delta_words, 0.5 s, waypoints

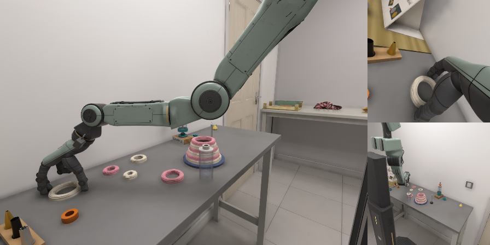R -392 311 494, -1 100 0, -100 -1 -4, 101, tips 19 -4 149, 31 116 150, 8 116 150, -13 48 79. Camera 329, -1 22 98, 100 3 0

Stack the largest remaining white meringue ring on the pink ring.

R down 1 tipaway 0 close 16t500508500i500491500m500492500r500500499
